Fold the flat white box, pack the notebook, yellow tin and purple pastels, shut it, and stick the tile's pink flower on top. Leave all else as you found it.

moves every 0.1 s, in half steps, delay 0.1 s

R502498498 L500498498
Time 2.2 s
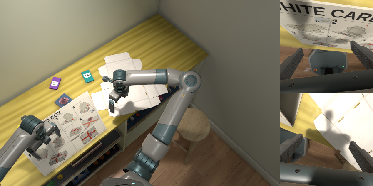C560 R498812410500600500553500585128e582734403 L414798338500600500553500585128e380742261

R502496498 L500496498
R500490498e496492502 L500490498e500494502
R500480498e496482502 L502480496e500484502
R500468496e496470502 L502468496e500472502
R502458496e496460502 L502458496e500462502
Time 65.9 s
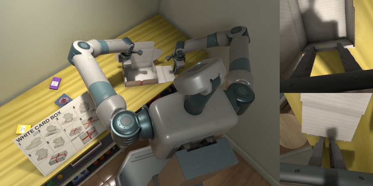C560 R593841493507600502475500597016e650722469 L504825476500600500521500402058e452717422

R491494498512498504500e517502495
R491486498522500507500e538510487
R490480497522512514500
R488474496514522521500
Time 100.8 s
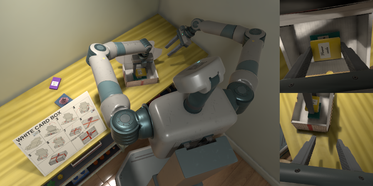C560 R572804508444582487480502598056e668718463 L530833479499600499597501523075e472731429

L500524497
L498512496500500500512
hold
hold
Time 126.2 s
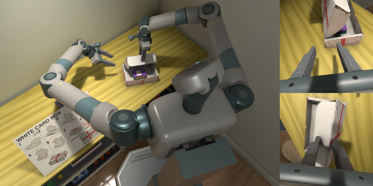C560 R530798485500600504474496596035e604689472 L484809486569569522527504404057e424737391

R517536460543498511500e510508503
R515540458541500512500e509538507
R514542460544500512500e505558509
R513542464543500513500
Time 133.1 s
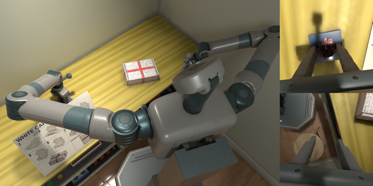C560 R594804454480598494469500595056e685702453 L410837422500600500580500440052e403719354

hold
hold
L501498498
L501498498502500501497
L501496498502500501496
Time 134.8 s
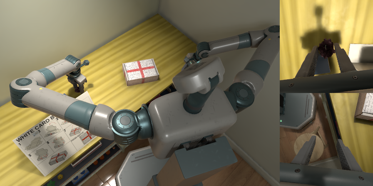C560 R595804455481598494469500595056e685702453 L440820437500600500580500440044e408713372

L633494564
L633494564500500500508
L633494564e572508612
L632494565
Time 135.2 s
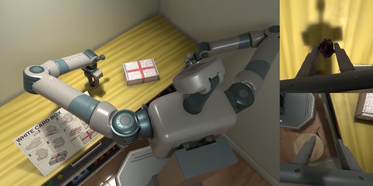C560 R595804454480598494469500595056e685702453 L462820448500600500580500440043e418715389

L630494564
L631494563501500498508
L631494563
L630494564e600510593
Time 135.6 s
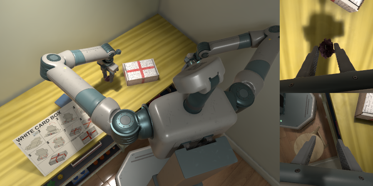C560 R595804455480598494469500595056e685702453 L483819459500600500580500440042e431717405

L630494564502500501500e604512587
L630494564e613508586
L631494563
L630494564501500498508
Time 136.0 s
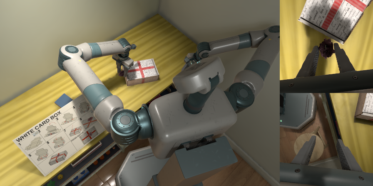C560 R595804455480598494469500595056e685702453 L505818470499600500580500440041e449718420

L629494563501500498500
L624494559
L609494552e611512544
L588494541
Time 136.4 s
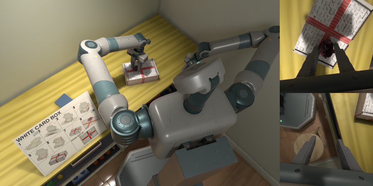C560 R595804455480598494469500595056e685702453 L526818481500600499580500440041e468721429

L556496526
L527498511
hold
hold
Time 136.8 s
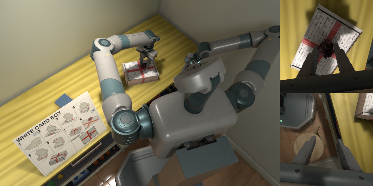C560 R595804455480598494469500595056e685702453 L536818486499600500580500440041e476722432

hold
hold
hold
hold
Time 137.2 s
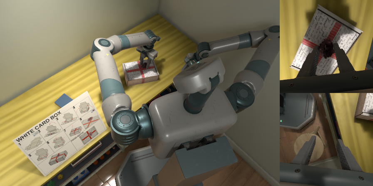C560 R595804455480598494469500595056e685702453 L536818486500600500580500440041e476722432

L497498498
hold
hold
hold
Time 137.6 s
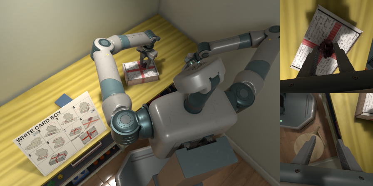C560 R595804455480598494469500595056e685702453 L535818486500600500580500440041e475722432

hold
L498516496
L498532496
L498542496
L498534499
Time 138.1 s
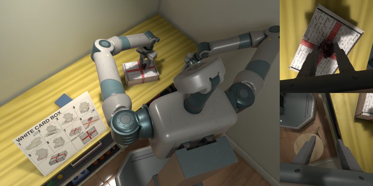C560 R595804455480598494469500595056e685702453 L535822485500600500580500440041e476725431

L498522499
L500512497500500500523
hold
L500502497
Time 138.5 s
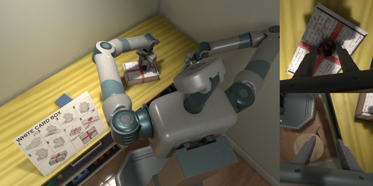C560 R595804455480598494469500595056e685702453 L535825486500600500580500440064e477727431

hold
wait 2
L500484497
L500468497500500500497
L498456499
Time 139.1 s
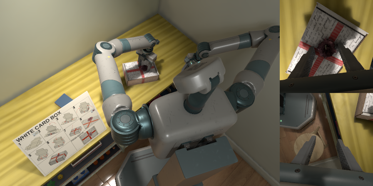C560 R595804455480598494469500595056e685702453 L535823486499600500580500440061e477726431

L497456498500500500460e496474502
L498472496500500500460e499482502
L498486496500500500478e502490501
L500502497
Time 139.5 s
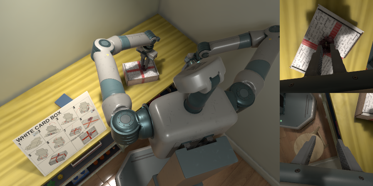C560 R595804454480598494469500595056e685702453 L535818486499600500580501440009e476722432

L500510497
L500518497
L498520496
L497514498
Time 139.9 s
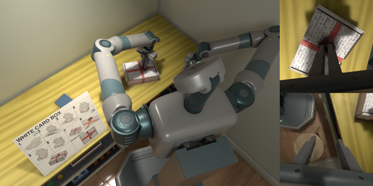C560 R595804455480598494469500595056e685702453 L535821486499600500580500440009e476724432

hold
L498506499
hold
hold
L498480499
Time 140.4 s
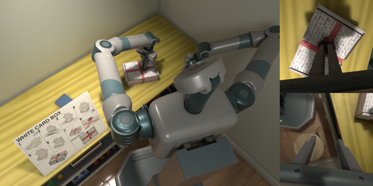C560 R595804454480598494469500595056e685702453 L535821486499600500580500440009e477724432

L497452495501500498540
L484418482501500498540
L465402460500500500540e437432486
L445414434500500500531e416434475
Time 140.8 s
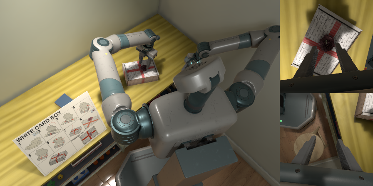C560 R595804455480598494469500595056e685702453 L533811484500600500580500440060e471718431

L427434415e403444462
L419454403e395460453
L416464403e395466446
L426476414
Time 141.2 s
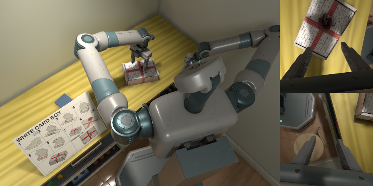C560 R595804454480598494469500595056e685702453 L521802470500600501580501440080e454709424

L442478431
L465486454
hold
hold
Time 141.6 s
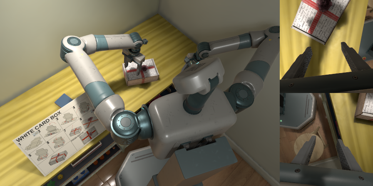C560 R595804454480598494469500595056e685703453 L514799461500600501580500440080e445707418

hold
hold
hold
hold
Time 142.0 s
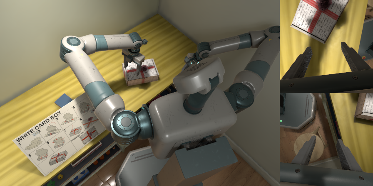C560 R595804455480598494469500595056e685703453 L514799461500600500580500440080e445707418

hold
hold
hold
hold
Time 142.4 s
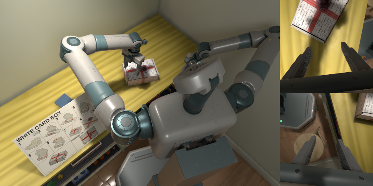C560 R595804455480598494469500595056e685703453 L514799461500600500580500440080e445707418

hold
hold
hold
hold
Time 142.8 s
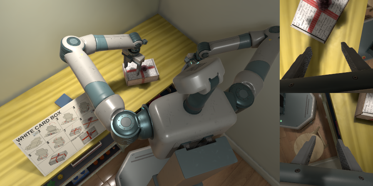C560 R595804455480598494469500595056e685703453 L514799461500600500580500440080e445707418

done
